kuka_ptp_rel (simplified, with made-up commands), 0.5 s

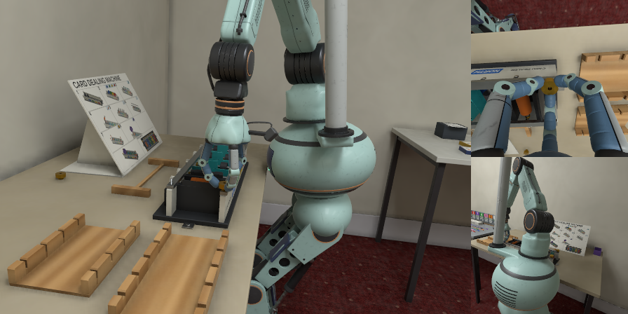R joints -67 33 114 -15 31 23, 150 419 100, 0 0 -100, 56 83 0, 20, tips 0 -18 146, 17 7 145, -15 10 145. Torso joints 267. Base. Camera 61 1135 368, 9 -96 -28, -99 -12 7

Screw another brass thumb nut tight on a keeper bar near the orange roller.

PTP_REL {A1 -0.03, A2 -0.18, A3 0.15, A4 -0.37, A5 0.12, A6 57.02}
GRIP(4.7)
SET_index({index_x -1.9, index_y 4.0, index_z 0.5})
SET_middle({middle_x -1.5, middle_y -3.8, middle_z 0.7})
